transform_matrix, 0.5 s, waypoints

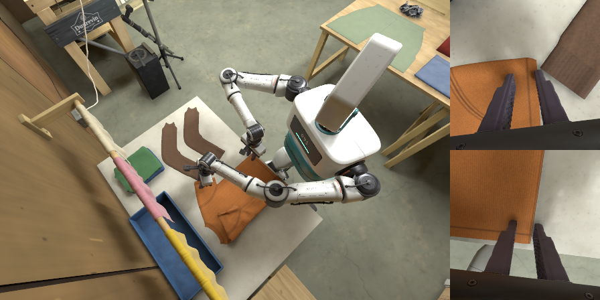R 293 -136 15, 0 0 -100, 32 -95 1, 25. L 595 -97 18, 26 -3 -97, -11 -99 0, 30. Base. Camera 566 283 1152, -12 -40 -91, -93 37 -4
right matrix: 0.947 0.323 0.005 0.293 0.323 -0.947 -0.004 -0.136 0.003 0.005 -1.000 0.015; gripper: 0.025
left matrix: 0.960 -0.111 0.256 0.595 -0.107 -0.994 -0.027 -0.097 0.258 -0.001 -0.966 0.018; gripper: 0.030
base: 0.000 0.000 0.000

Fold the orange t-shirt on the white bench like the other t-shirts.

right matrix: 0.945 0.328 -0.001 0.293 0.328 -0.945 0.001 -0.136 -0.001 -0.001 -1.000 0.011; gripper: 0.021
left matrix: 0.960 -0.110 0.256 0.595 -0.107 -0.994 -0.027 -0.095 0.258 -0.001 -0.966 0.016; gripper: 0.025
